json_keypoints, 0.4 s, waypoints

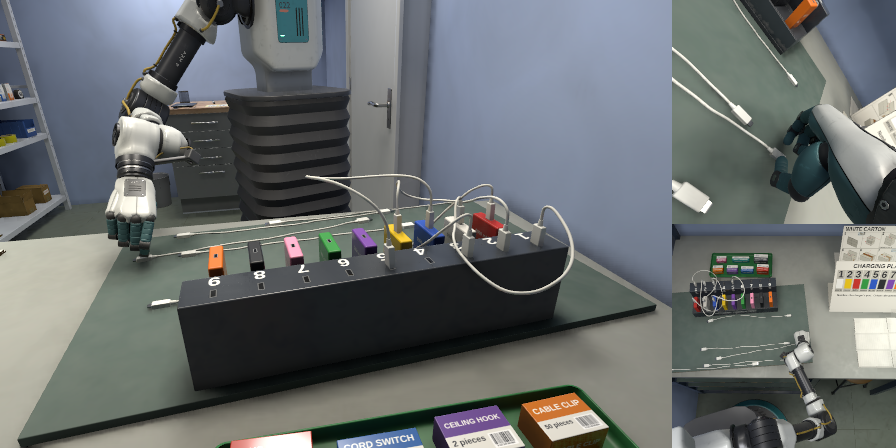R 404 -452 26, 2 -18 -98, 100 -7 4, 8, tips 17 30 107, 18 63 108, 6 43 74, -10 40 66, -21 39 60. Base. Camera 1139 -422 347, -83 41 -39, 45 89 -2
{"arm": {"points": [401.1, -431.5, 144.2, 389.9, -451.4, 25.5, 417.8, -453.5, 26.6], "thumb": [17.5, 30.4, 106.6], "index": [17.8, 63.5, 108.2], "middle": [6.4, 43.3, 74.5], "ring": [-9.7, 40.5, 66.3], "little": [-20.9, 39.1, 59.6]}, "base": [0.0, 0.0, 0.000]}

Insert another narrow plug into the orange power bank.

{"arm": {"points": [400.1, -431.3, 130.5, 389.3, -451.2, 11.8, 417.3, -453.2, 12.9], "thumb": [17.8, 28.8, 106.6], "index": [17.7, 63.6, 107.3], "middle": [6.3, 43.8, 74.5], "ring": [-9.9, 39.8, 65.8], "little": [-20.6, 39.1, 59.6]}, "base": [-0.1, 0.0, 0.000]}
